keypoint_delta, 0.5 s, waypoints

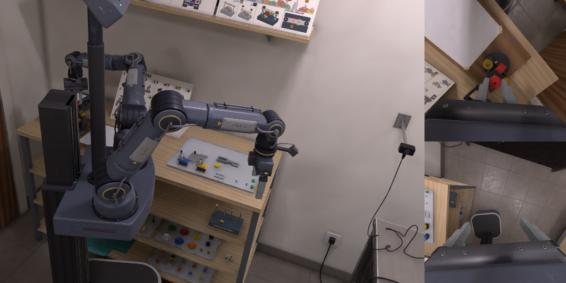R 247 776 1032, 0 100 0, 1 0 -100, 110. L -568 967 1817, 0 100 0, -94 0 -34, 26. Base. Camera 1136, 7 52 85, 99 -13 0

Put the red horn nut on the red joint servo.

R500500500500500500500500500 L501509501512500504489500495 B500500500
